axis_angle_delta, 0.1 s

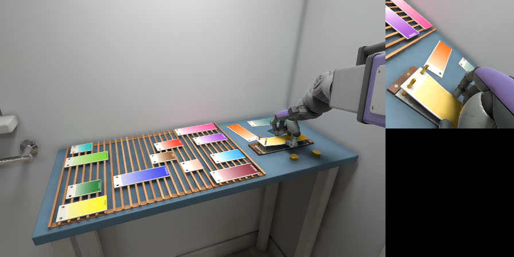R 660 -262 22, 0 1 -100, 100 -1 0, 19, tips 17 21 105, 16 76 105, 7 35 82, -8 30 74, -18 31 67. Base. Camera 142 208 396, 84 -29 -45, -33 -95 -1

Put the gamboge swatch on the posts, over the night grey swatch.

position: 0.0 0.0 -0.6; gripper: 1.6; thumb: 0.0 0.2 0.0; index: 0.0 -0.2 0.0; middle: 0.0 0.0 0.0; ring: 0.0 0.0 -0.1; little: 0.0 0.0 0.1
base: 0.0 0.0 0.0
